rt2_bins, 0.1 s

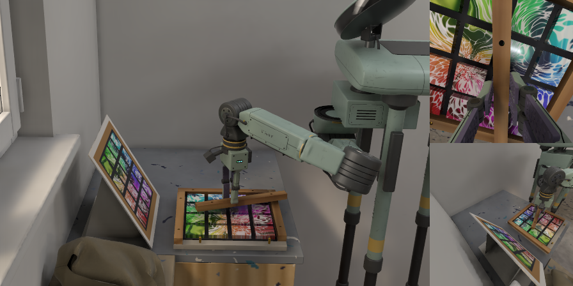R 526 128 79, 0 -1 -100, 32 -95 0, 21. Base. Camera 615 1656 847, -2 -93 -37, -100 1 3

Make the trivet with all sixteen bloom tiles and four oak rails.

0 130 148 128 128 127 117 254 128 128 128
